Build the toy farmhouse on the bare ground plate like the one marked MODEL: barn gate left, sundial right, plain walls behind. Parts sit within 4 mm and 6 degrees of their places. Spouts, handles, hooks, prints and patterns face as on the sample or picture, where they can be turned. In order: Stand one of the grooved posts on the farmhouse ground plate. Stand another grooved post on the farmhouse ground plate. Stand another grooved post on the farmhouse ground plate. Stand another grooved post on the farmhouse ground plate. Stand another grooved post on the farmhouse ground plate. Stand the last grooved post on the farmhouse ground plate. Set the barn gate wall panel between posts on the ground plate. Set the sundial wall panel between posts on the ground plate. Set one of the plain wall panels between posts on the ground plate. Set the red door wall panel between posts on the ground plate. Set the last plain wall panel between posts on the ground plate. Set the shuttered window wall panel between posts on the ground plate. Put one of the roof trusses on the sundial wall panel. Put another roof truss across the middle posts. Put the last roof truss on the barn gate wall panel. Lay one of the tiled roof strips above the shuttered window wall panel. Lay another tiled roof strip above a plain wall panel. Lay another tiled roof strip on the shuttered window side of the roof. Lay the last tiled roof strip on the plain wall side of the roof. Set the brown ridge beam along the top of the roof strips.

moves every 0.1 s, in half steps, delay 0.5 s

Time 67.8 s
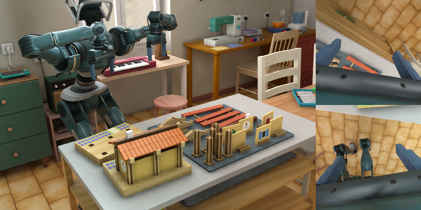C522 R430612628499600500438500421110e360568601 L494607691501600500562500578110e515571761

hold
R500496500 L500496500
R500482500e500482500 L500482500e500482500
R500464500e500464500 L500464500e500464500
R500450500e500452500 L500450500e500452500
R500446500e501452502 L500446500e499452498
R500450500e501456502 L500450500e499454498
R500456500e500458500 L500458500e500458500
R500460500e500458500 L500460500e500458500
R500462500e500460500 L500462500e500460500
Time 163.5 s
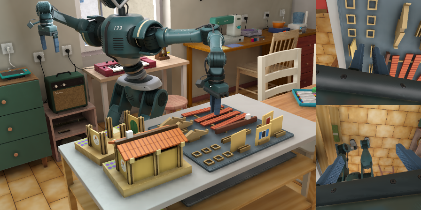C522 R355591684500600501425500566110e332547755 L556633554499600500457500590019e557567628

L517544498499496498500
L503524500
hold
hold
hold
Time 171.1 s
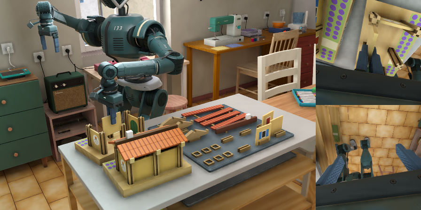C522 R355591684500600501425500566110e332548755 L447641553500600500433500574005e511591592

L500516500
L500508500
hold
hold
L500502500500500500511
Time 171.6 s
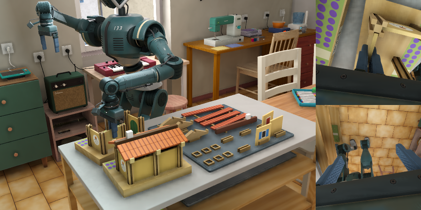C522 R355591684500600501425500566110e332548755 L447655553500600500433500574005e511595593

hold
hold
hold
hold
hold
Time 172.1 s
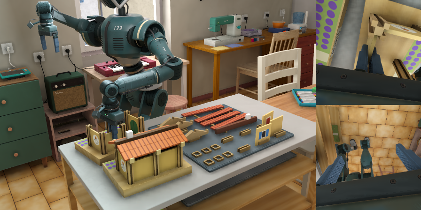C522 R355591684500600501425500566110e332548755 L447656553500600500433501574006e510595593

L500488500
L500472500
L500450500
L500434500
L500426500
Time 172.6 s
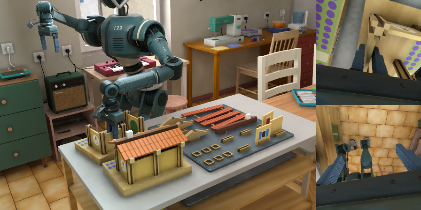C522 R355591684500600501425500566110e332548755 L447656553500600500433500574016e510595593

L500428500
L500444500
L500462500
L500482500
hold
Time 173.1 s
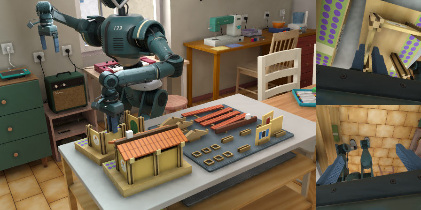C522 R355591684500600501425500566110e332548755 L447643553500600499433500574016e511591593

hold
hold
hold
B493502504
B479507511
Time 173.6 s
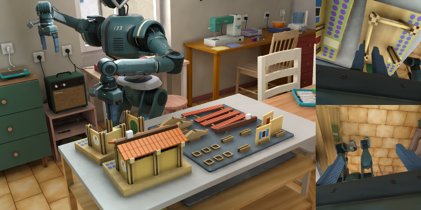C522 R355591684500600501425500566110e332548755 L447634553500600500433500574016e511588592

B464512518
B455516523
B454516524
B461513520
B475508513
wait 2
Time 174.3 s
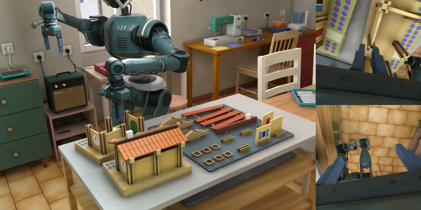C522 R368591686500600501422500562110e342548756 L466634559500600500429500571016e528588601

hold
hold
hold
hold
hold
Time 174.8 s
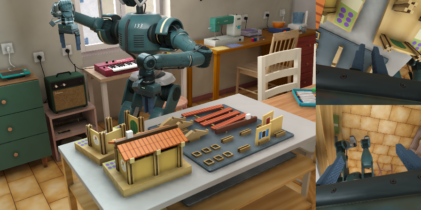C522 R380591689500600501419500559110e350547757 L483634566500600500427500568016e543588611

L507486502500500500503
L520470504
L550462512
L581464520500502500500
L606474525
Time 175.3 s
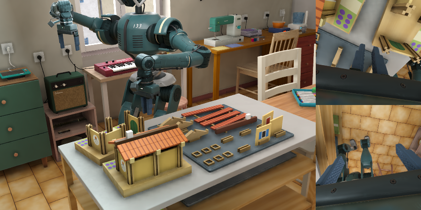C522 R379591688500600501419500559110e350548757 L482634566500600500427500568016e543588610

L611486526500502500500
L611496526502502499500
L613500527503502500500
L613502527501502502500
L613504527500502500500
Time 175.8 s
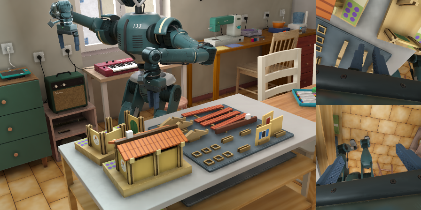C522 R379591689500600501419500559110e350548757 L495627569500600499427501568019e556584617

L613508527500502500500
L613510527502502499500
L614510526500502500500
L613512524500502500500e529468565
L611512526500502500500e525478563
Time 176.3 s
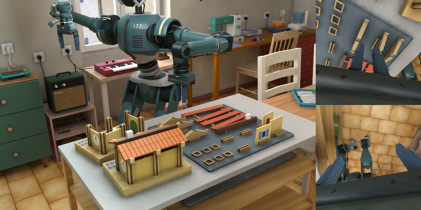C522 R379591689500600501419500559110e350548757 L525626576500600499428500570019e576574635

L611514526500502500500
L614514526500502500500
L614512526
L611512526499502498500
L611512526500504497500
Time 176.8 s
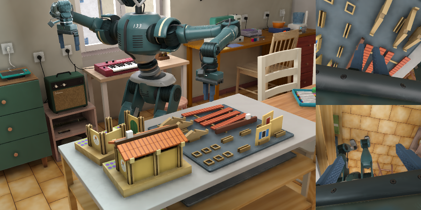C522 R379591689500600501419500559110e350548757 L557629583500600500430500572019e585564653

L611514526e507506523
L611518526500502500500
L606524525500502500500
L600532522
L585548519
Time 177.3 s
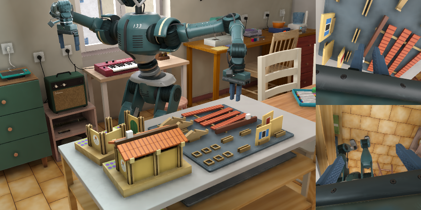C522 R379591689500600501419500559110e350548757 L584633589500600499431500573019e588560664

L571560515500502500500
L543558510
L520544504
L504524502
L500508500500500497500
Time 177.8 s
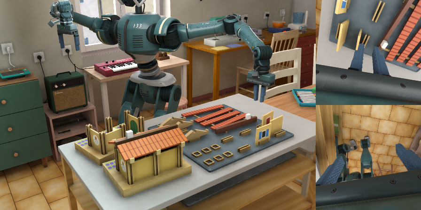C522 R379591689500600501419500559110e350547757 L614641596500600500433500574019e589564664

hold
hold
L500514500
L499530498
L500542497500502500500
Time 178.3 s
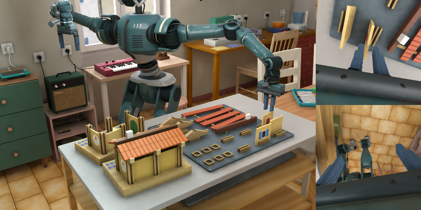C522 R379591689500600501419500559110e350547757 L620650598499600500433500575019e589568661

L500548500e498524489
L500544500
L500536500
L500520500
hold
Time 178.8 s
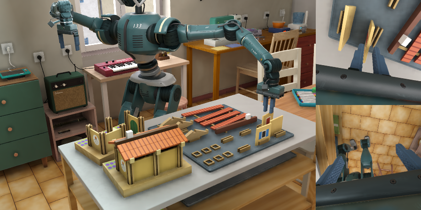C522 R379591689500600501419500559110e350547757 L619654597500600500434500575019e588570659

hold
hold
L500500500500500500481
hold
hold
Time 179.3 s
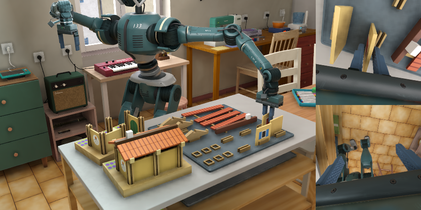C522 R379591689500600501419500559110e350547757 L619663597500600500434500575019e588574657

hold
hold
hold
L500484500
L500464500
L496434501
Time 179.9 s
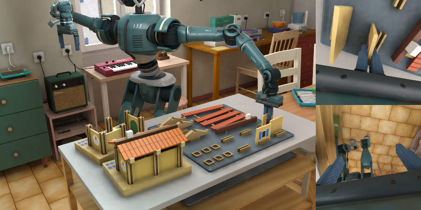C522 R379591689500600501419500559110e350547757 L619663597500600500434500575005e588574657

L485414497
L458412497
L429424495e504466536
L408444494
L397462493
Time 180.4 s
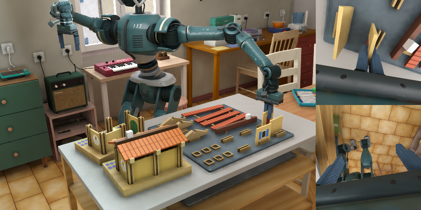C522 R379591689500600501419500559110e350547757 L619656597500600500434500575005e589570660

L390476494
L390482494
L390486494e499496496
L389486493500500503500
L389486493
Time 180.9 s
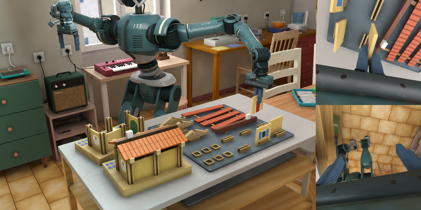C522 R379591689500600501419500559110e350548757 L601638596501600500434501575005e589561668

L390486494
L388486496
L390484494
L390484494e490524451
L390486494
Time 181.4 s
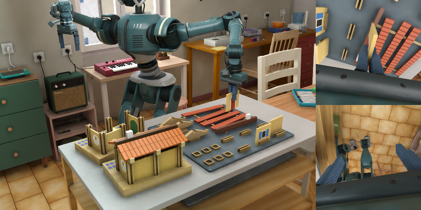C522 R379591689500600501419500559110e350547757 L572634594500600499434501575005e589559666

L391486493
L391486493
L390486494
L390486494
L389484493
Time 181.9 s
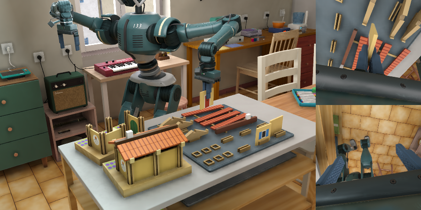C522 R379591689500600501419500559110e350547757 L543630593500600499434501575005e586563654

L390484492
L390486492
L390486492
L390484494
L390484494e404524437
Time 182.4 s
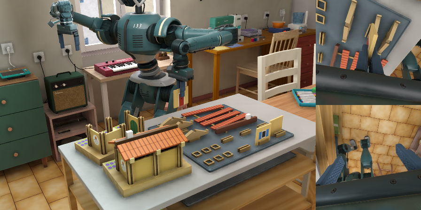C522 R379591689500600501419500559110e350547757 L511625591500600499434501575005e576574634

L391486493e401518446
L390486492500500500500e399506452
L391490493e401494461
L394494493e407476469
L400506494e412484478
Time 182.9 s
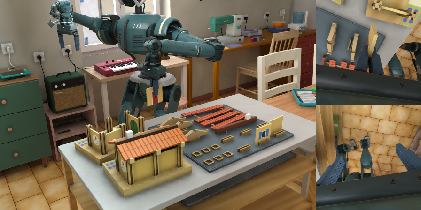C522 R379591689500600501419500559110e350547757 L482621590500600499434501575005e554585615

L411518495
L442528497
L475530498
L494520500
hold
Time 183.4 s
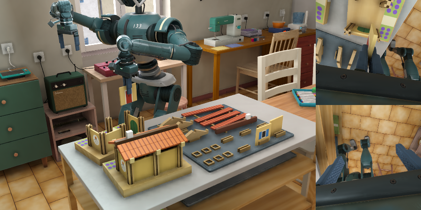C522 R379591689500600501419500559110e350548757 L454620588501600500434501575005e528583605

L500502500
hold
hold
hold
L500512500500498500500
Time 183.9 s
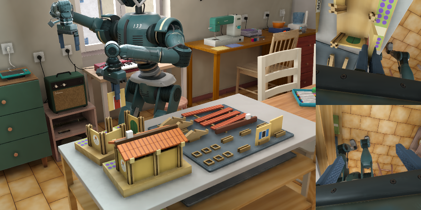C522 R379591689500600501419500559110e350548757 L448625588500600500434500575005e521585605

L501526502
L503534500
L500532500
L500528500
L500520500
hold
L500502500
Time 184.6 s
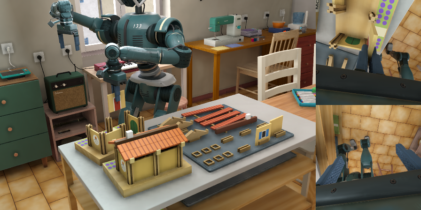C522 R379591689500600501419500559110e350548757 L449630588500600500433500574005e521587605

hold
hold
L500512500
L500528500
L501548502
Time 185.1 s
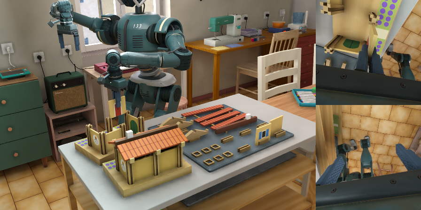C522 R379591689500600501419500559110e350548757 L449634588500600500433500574005e522589605

L500560500
L500566500
L500564500
L500554500
L500540500
L500524500
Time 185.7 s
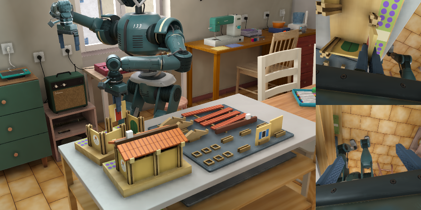C522 R379591689500600501419500559110e350548757 L449643588500600500433500574005e522592606

L501516502
L501508502
hold
hold
L500502500502500499511
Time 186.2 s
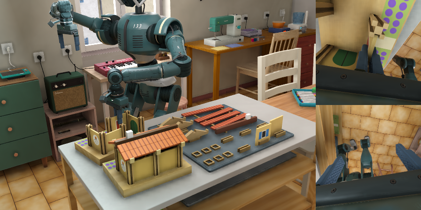C522 R379591689500600501419500559110e350548757 L449656587500600499433500574005e522597607

hold
L498500501500500500500
hold
hold
hold
hold
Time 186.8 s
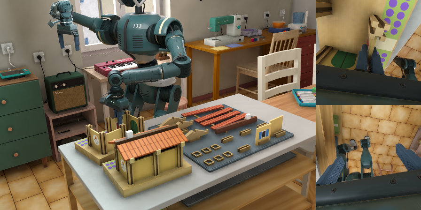C522 R379591689500600501419500559110e350548757 L449657588501600500433500574016e521598607

L500484500500500500523
L502462499
L504430499
L514410498
L541406499
L571420500499502498500
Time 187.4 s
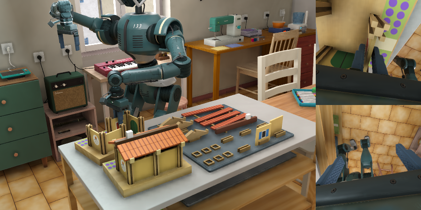C522 R379591689500600501419500559110e350548757 L449656588500600500433501574017e521597607

L594442499
L605458500499502498500
L611472500499502498500
L613482500
L616488500500502497500
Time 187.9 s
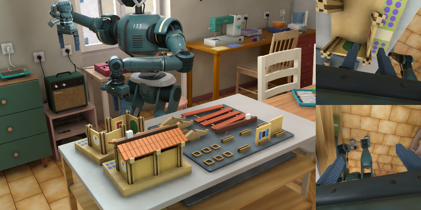C522 R379591689500600501419500559110e350548757 L455637588500600499433501574039e529589607

L616492500499504496500
L615496499497504497500
L615500499
L613502500499502498500
L615504499
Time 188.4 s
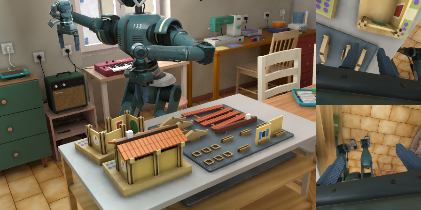C522 R379591689500600501419500559110e350548757 L483628587501600497434503575039e555583616

L615506499497502497500
L615508499497502497500
L613510500e540476571
L615510499499502498500
L614510497497502500500
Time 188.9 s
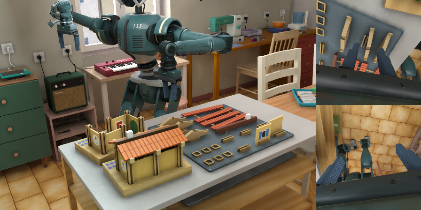C522 R379591689500600501419500559110e350548757 L516627587503600495437505577039e576575634

L615510499497502497500
L615510499497502497500
L615510499497504497500
L618512499e510494539
L616510498497502497500e508500530
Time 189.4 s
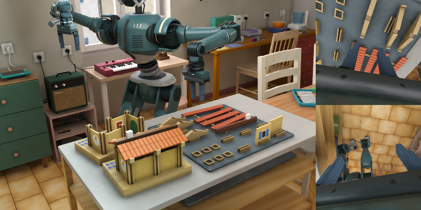C522 R379591689500600501419500559110e350547757 L544630587504600494438508578039e586567653

L614510497497502497500e505502522
L612510499497502497500e503500513
L613514500497502497500e502506506
L612518499497502497500e502512499
L609524499497502497500e499514490
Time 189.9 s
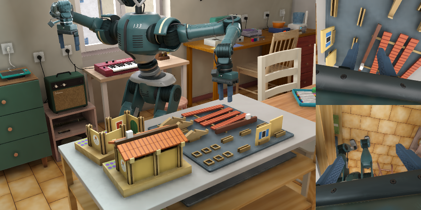C522 R379592689500600501419500559110e350548757 L574633587506600492440510579039e589564664

L601532498497504497500e499520480
L589546500
L572556499
L547554499
L523542499499500498500
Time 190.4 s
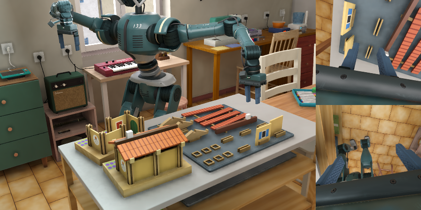C522 R379591689500600501419500559110e350548757 L604636587507599490442512580039e590566665

L506522500
hold
hold
L500500500
L502504499
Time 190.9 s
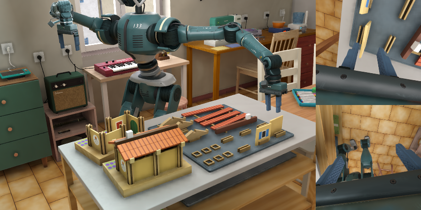C522 R379591689500600501419500559110e350547757 L623650586508599489443514581039e588572658

L502514499
L502528496
L503540495
L505548493502500499500
L505544496
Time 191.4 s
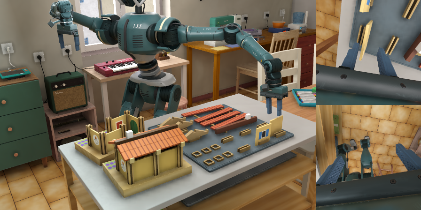C522 R379591689500600501419500559110e350547757 L623651586508599488443514581039e588573658

L503534497
L503520500
hold
L500500500
hold
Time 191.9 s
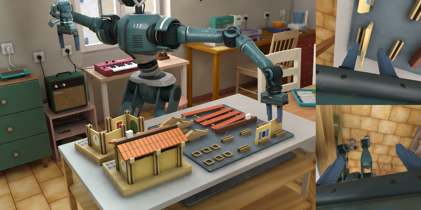C522 R379591689500600501419500559110e350547757 L624661585508599489443514581039e586576652

L500500500500500500461
hold
hold
hold
hold
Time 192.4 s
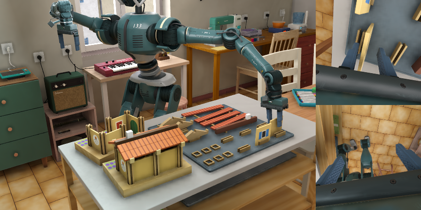C522 R379591689500600501419500559110e350547757 L624663585509599489443514581039e585577650

hold
hold
hold
hold
hold
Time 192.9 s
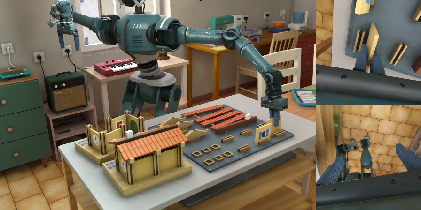C522 R379591689500600501419500559110e350547757 L624663585509599489443514581005e585577650

L500484500
L500464500
L496436501e512486532
L485414497
L461410494
L433422492501498502500
L407442490
L397462491503498503500
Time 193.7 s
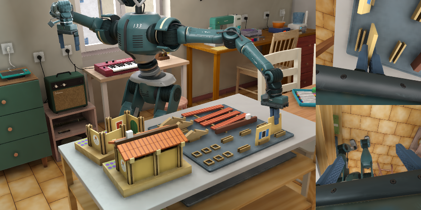C522 R379591689500600501419500559110e350547757 L623656585509599489443514581005e587575654

L392476490503498503500e501494504
L387482488503498503500
L389484487503498503500
L389486490503498503500
L389484490503498503500
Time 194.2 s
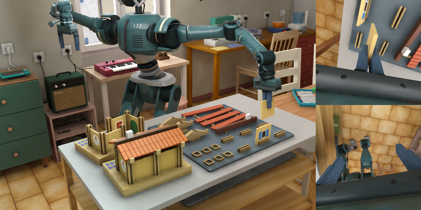C522 R379591689500600501419500559110e350547757 L608639583508599489442514581005e589567661

L390484489503498503500
L389484490503498503500
L389486490503498503500
L390484489503498503500e480524449
L390484489503498503500
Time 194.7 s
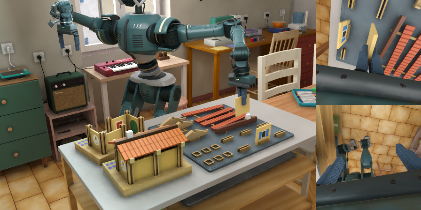C522 R379591689500600501419500559110e350547757 L577633580507599492440511579005e588567658

L390484489503498503500
L392484490503496503500
L392484490
L390484489501498502500
L390484489501498502500
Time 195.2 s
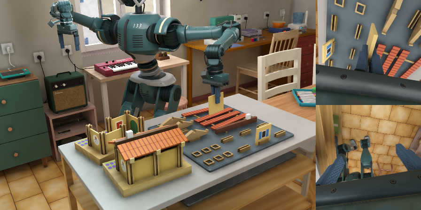C522 R379592689500600501419500559110e350548757 L551629578505600494439508579005e583571646

L390484489503498503500
L390484489503498503500
L390484489
L390484489501498502500e419508443
L390484489501498502500
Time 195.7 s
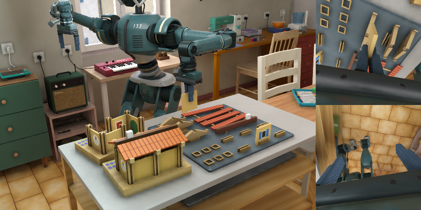C522 R379591689500600501419500559110e350548757 L519625575503600496436505577005e571577629

L392486487501498502500
L395492488501498502500
L399504489503496503500
L411516492
L442528494
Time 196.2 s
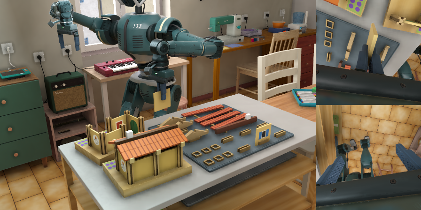C522 R379591689500600501419500559110e350547757 L493621572502600498435503576005e551580613

L473532497
L493522498
L500508500
hold
hold
